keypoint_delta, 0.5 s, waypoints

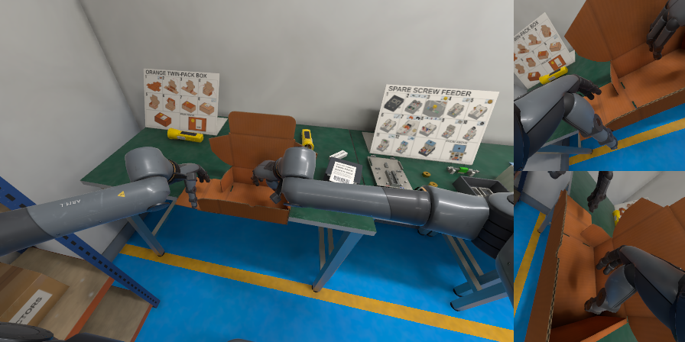R 38 478 433, 15 97 21, -74 -3 67, 67, tips 17 5 124, 27 89 125, 6 89 124, -16 89 121. L -186 467 408, 15 99 -3, -9 -2 -100, 91, tips 17 7 124, 28 -100 125, 6 -101 124, -17 -101 121. Base. Head 9 43. Camera 1353, 0 68 73, 100 0 0

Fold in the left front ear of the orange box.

R494559506501502487504501503t500498500i500501500m500501500r500501500 L502525500497500494506501502t500500500i500500500m500500500r500500500 B500500500 E501500
